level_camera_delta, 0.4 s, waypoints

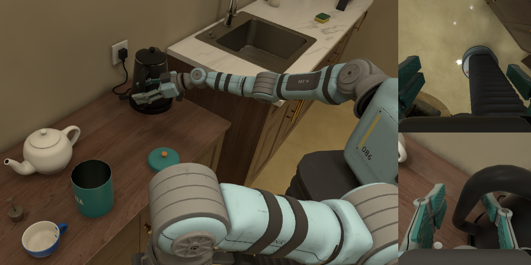R -126 719 991, -90 43 9, 0 -20 98, 59. L 19 465 163, 0 100 0, -18 0 98, 120. Camera 1704, 8 67 74, 99 -12 0

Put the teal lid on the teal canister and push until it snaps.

R524496502 L499501499500500500500
